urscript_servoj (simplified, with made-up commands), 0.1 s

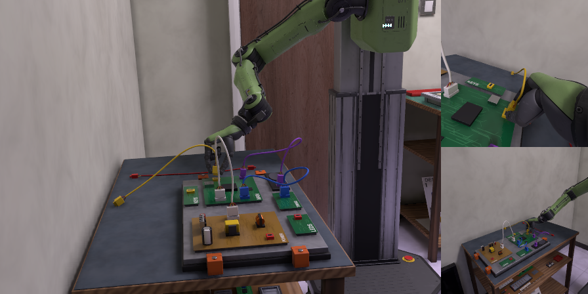R joints -23 58 95 -65 123, 378 -596 843, 36 -18 -91, 1 -98 19, 6, tips 18 32 124, 16 60 126, 7 45 62, -10 43 56. Torso joints 740. Base. Camera 1671 -613 1271, -96 3 -27, 4 100 -5
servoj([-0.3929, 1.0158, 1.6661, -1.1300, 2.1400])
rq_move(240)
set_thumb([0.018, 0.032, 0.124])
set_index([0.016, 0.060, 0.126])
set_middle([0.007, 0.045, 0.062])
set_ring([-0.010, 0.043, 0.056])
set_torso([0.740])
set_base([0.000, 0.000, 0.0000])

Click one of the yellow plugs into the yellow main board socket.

servoj([-0.4230, 1.0714, 1.7240, -1.1953, 2.1670])
rq_move(255)
set_thumb([0.019, 0.052, 0.117])
set_index([0.020, 0.039, 0.118])
set_ring([-0.010, 0.044, 0.056])
